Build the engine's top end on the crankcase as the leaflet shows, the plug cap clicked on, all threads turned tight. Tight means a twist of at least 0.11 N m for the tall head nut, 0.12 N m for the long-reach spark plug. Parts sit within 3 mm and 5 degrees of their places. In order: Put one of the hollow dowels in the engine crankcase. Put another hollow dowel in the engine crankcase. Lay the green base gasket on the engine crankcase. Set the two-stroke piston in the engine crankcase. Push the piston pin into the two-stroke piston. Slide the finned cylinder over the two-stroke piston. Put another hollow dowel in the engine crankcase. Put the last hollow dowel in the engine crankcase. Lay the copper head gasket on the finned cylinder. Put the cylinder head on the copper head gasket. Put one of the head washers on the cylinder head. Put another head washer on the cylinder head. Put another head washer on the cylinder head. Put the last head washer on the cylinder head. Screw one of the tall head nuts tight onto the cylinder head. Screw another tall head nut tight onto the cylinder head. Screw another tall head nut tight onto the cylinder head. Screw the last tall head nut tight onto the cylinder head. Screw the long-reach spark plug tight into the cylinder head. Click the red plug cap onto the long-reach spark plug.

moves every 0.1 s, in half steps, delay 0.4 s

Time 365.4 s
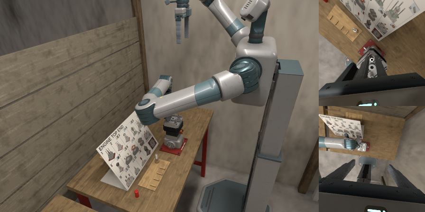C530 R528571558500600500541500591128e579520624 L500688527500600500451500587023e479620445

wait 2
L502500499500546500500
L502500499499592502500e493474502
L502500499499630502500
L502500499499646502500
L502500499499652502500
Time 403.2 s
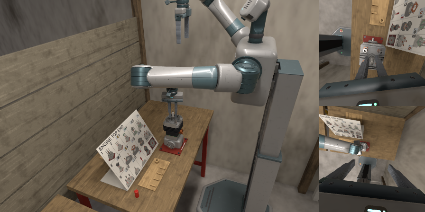C530 R528571558500600500541500591128e579520624 L510686531500600500402500518030e475585461

hold
hold
hold
L502500499500454500500
L502500499500410500500
L502500499500372500500e498522491
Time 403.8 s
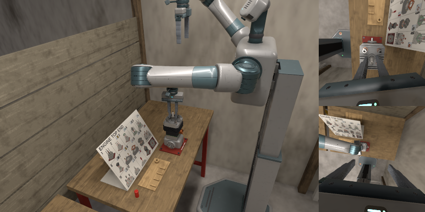C530 R528571558500600500541500591128e579520624 L509686531500600500402500522030e475584461

L502502499500356500500
L502502499500348500500e498522491
L502502501502346501500
L502502499502346501500
L502502499502346501500e500524492
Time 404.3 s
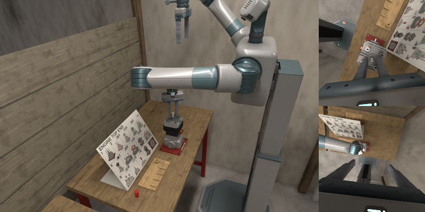C530 R529571558500600500541500591128e579520624 L509686531500600500401500487030e475586461

L502502499500346500500
L502500499500346500500
L502502499502346501500
L502500499502344501500e501526490
L502500501502344501500
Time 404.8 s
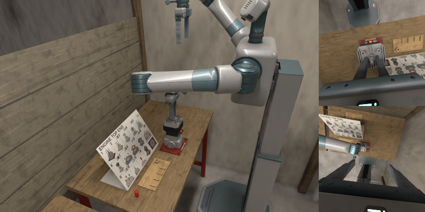C530 R528571558500600500541500591128e579520624 L509686531500600500467500406030e475591459

L502500501502346501500
L502500501502346501500e501526490
L502502499502346501500
L502502499500346500500
L502502499500346500500e502530492
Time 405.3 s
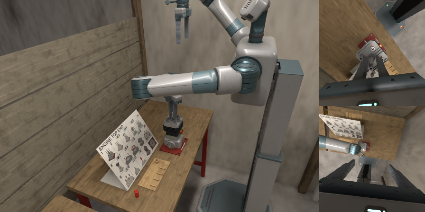C530 R528571558500600500541500591128e579520624 L509686531500600500556500417030e475596457

L502502499500346500500
L501502498502344501500
L501500498502344501500e505530491
L502502499502346501500
L502500501502346501500
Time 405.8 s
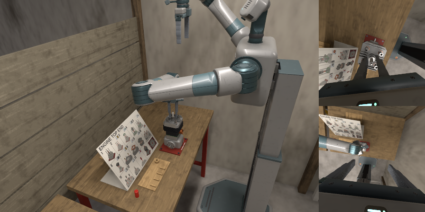C530 R528571558500600500541500591128e579520624 L510686531500600500599500514030e475602456

L502502499500346500500e505532495
L502500501500346500500
L502502501500352500500
L502500501500390500500
L502502499
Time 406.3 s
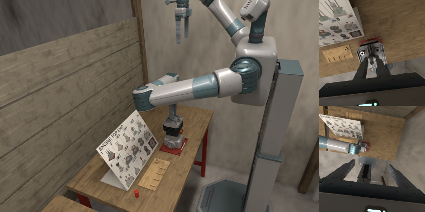C530 R529571558500600500541500591128e579520624 L509686531500600500540500592030e476608454

hold
hold
hold
L502500501500498500470
hold
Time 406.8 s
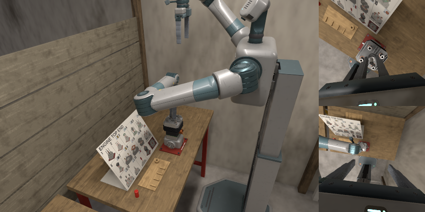C530 R528571558500600500541500591128e579520624 L509686531500600500465500594030e477614453

hold
hold
hold
hold
L502500499500546500500e496480501
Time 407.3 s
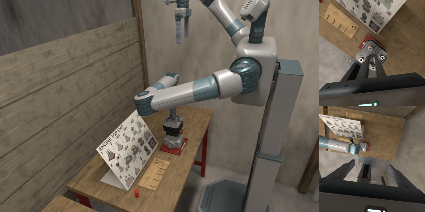C530 R528571558500600500541500591128e579520624 L509686531500600500462500593020e477614453

L502502499500592500500
L502502499500630500500
L502502499500646500500
L502502499500652500500e494466507
L502502499500654500500
L502502499500654500500
L502502499500654500500
L502502499500654500500e496468507
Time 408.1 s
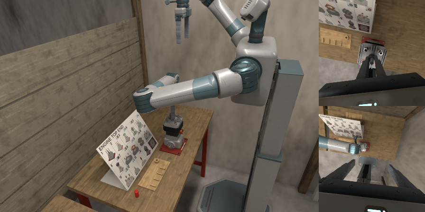C530 R529571558500600500541500591128e579520624 L509686531500600500506500600020e477610453

L502502499500656500500
L502502499499656502500
L502502499499656502500
L502502499499654502500e497468510
L502502499500654500500
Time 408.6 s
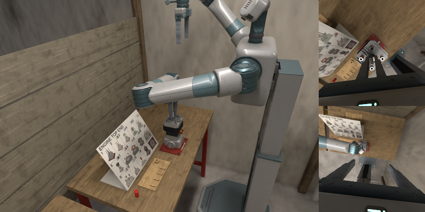C530 R528571558500600500541500591128e579520624 L509686531500600500592500538020e476604454

L502502499500654500500
L502502499499654502500
L502502499499654502500e500470515
L502502499499656502500
L502502499498656501500
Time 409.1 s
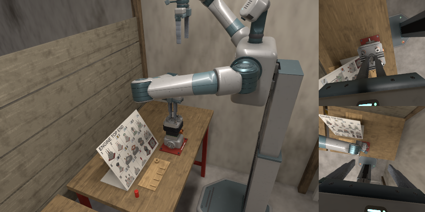C530 R528571558500600500541500591128e579520624 L509686531500600500581500441020e475598456

L502502499498656501500
L502502499498654501500e501472517
L502502499500654500500
L502502499498654499500
L502502499499654502500e502470515
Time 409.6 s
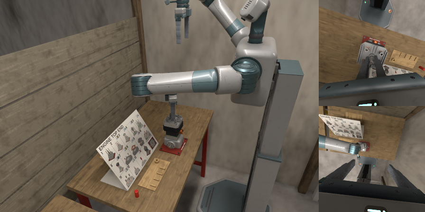C530 R528571558500600500541500591128e579520624 L509686531500600500491500400020e475593458

L502502499499656502500
L502502499499648502500
L502502499499610502500
L502500499499564502510
hold
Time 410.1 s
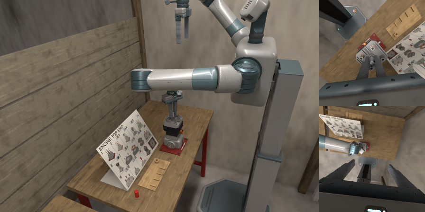C530 R529571558500600500541500591128e579520624 L509686531500600500410500455020e475588460

L502500499499510502500
hold
hold
L500502500500500500500
hold
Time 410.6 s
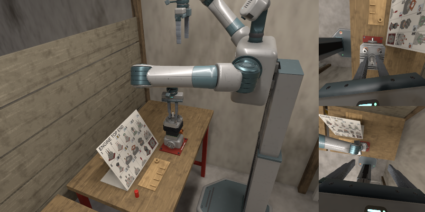C530 R528571558500600500541500591128e578520625 L510687531500600500402500521030e475584462

hold
hold
L502500499500456500500
L502500499500410500500
L502500499500372500500
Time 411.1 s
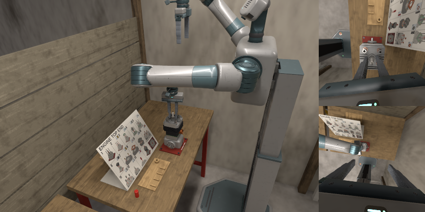C530 R528571558500600500541500591128e578520625 L509687531500600500403500523030e475584462

L502502499500356500500e498520491
L502502499500350500500
L502500501502346501500
L502500501502346501500
L502502499502346501500e500526492
L502502499500346500500
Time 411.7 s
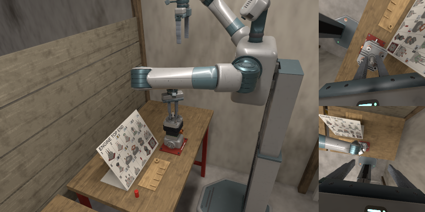C530 R528571558500600500541500591128e578520625 L509687531500600500405500470030e475587460

L502502499500346500500
L502500499500346500500
L502500499502346501500e501526490
L501500498502346501500
L502502499502346501500
